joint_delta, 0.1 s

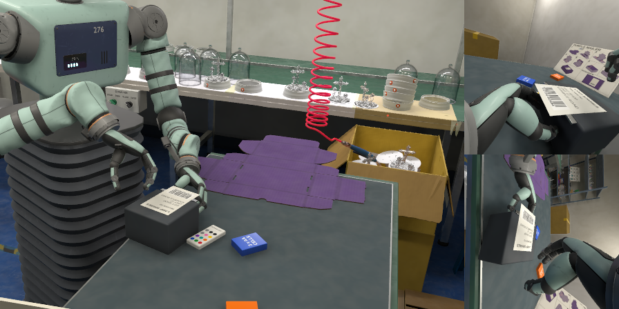R joints 35 45 -32 123 52 -92 23, 499 -178 964, 43 -37 -82, 64 77 -1, 44, tips 13 11 105, 18 68 105, 3 67 105. L joints 21 5 -30 91 24 -37 80, 508 -53 866, 19 -87 -46, -98 -21 0, 44, tips 13 -11 104, 18 -68 105, 4 -68 105. Torso joints 281. Base. Camera 1223 -722 1416, -59 70 -39, 75 66 4

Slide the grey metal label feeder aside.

R497504503498501508495501t500500500i501500500m500500500 L510470498473479501501505t508504500i502499501m500500500 B500500500
